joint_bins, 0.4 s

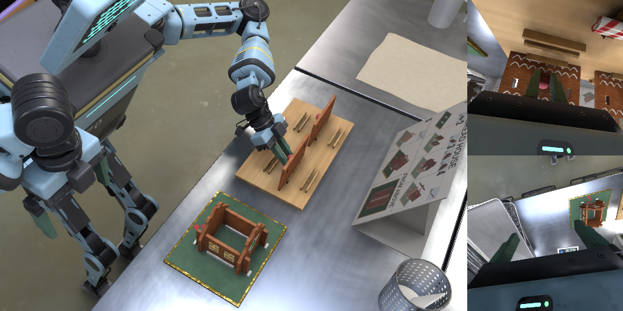R joints 170 55 -102 100 -52 115 -129, 379 -310 427, 1 0 -100, 0 100 0, 110. L joints 102 62 -95 127 30 -66 79, 532 268 62, 70 -1 -71, 1 100 0, 20. Torso joints 420. Base. Camera 767 -546 1045, -29 57 -77, 85 52 7

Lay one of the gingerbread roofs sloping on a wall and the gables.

128 128 128 128 128 128 128 255 135 130 133 132 140 123 122 32 128 128 128 128
